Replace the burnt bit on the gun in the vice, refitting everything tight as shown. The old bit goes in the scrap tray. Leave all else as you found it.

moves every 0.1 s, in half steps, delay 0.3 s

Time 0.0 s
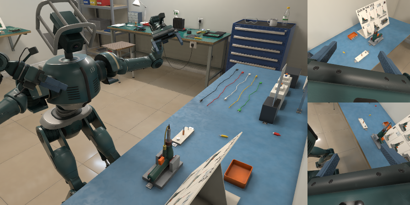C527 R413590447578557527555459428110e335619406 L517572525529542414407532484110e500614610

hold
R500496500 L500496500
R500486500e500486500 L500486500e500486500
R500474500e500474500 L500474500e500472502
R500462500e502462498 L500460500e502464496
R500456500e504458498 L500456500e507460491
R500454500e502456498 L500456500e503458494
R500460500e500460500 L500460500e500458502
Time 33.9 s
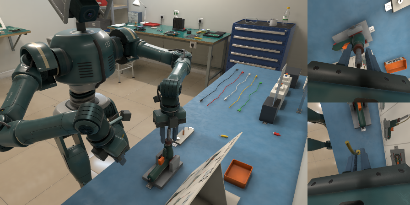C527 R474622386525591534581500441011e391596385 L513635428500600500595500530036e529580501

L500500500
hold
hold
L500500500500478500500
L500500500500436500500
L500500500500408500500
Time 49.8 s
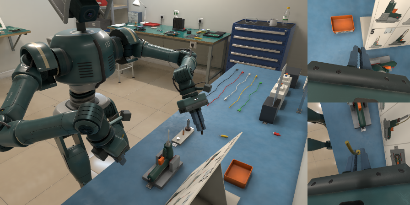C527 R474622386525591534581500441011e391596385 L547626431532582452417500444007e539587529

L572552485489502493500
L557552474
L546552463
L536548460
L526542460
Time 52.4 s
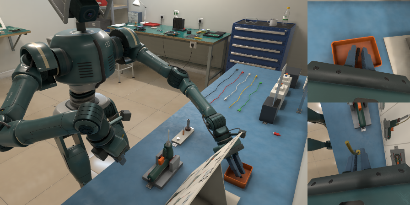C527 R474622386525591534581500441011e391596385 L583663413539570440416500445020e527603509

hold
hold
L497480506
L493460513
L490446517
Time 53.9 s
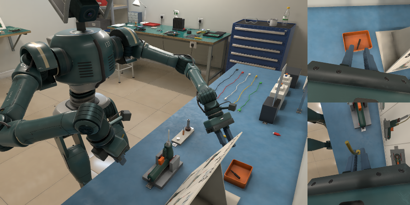C527 R474622386525591534581500441011e391596385 L573643427538574444417500445026e538594532

L437488584515500512500
L437486584515500512500
L437486586517498512500
L439488584517498512500
L439492580517498512500
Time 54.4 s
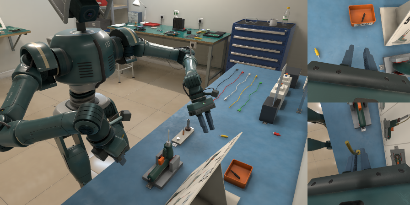C527 R474622386525591534581500441011e391596385 L555638452530584456418500443026e540588550

L446504571515498510500
L458518558513498509500
L470536541
L479550526504500502500
L488558515
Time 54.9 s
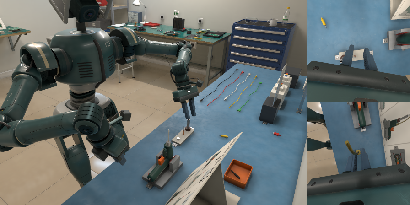C527 R474622386525591534581500441011e391596385 L538636473523592468419500442026e538585564

L495558506
L500554502e498512496
L500546500
L500528500
hold
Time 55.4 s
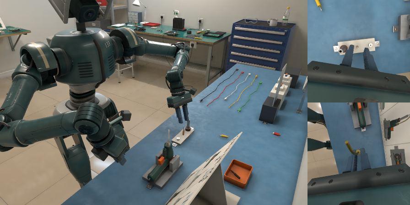C527 R474622386525591534581500441011e391596385 L533649480520594472419500441026e536588568

hold
hold
hold
L502512500500500500494
L502524500
L502528500
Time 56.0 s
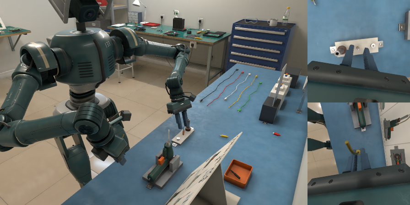C527 R474622386525591534581500441011e391596385 L533655480520594472419500441026e536590567

L502526500
L500522500
L500516500
L500510500
hold
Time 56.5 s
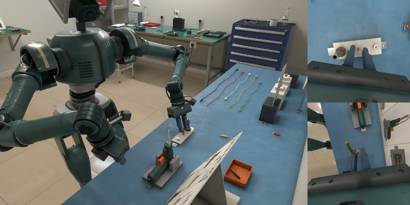C527 R474622386525591534581500441011e391596385 L534661480520594472419500441020e536592567

hold
L500498500500500500480
hold
hold
hold
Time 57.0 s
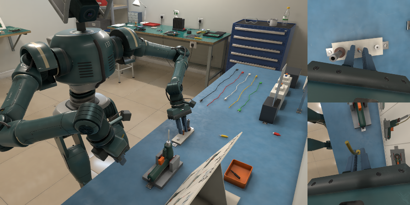C527 R474622386525591534581500441011e391596385 L534662480520594472419500441020e535593566

hold
L500490500
L500476500
L500466500
L500458500
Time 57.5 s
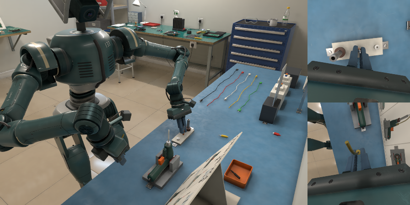C527 R474622386525591534581500441011e391596385 L534662480520594472419500441007e535593567

L500438498
L497416494
L493402485e511464489
L489398475
L480402458
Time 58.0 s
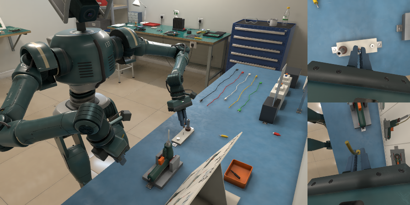C527 R474622386525591534581500441011e391596385 L534649480520594472419500441007e536589568

L472412443500500502500
L465426428
L462438418
L459450411
L457460407
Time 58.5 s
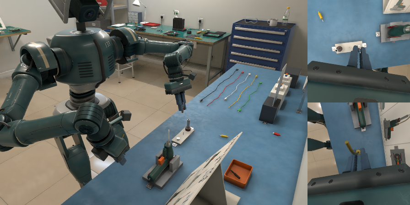C527 R474622386525591534581500441011e391596385 L530626471520594472419500441007e540581558

L454464405e487476388
L453468407
L462476420
L469486434
L479504452498500502500
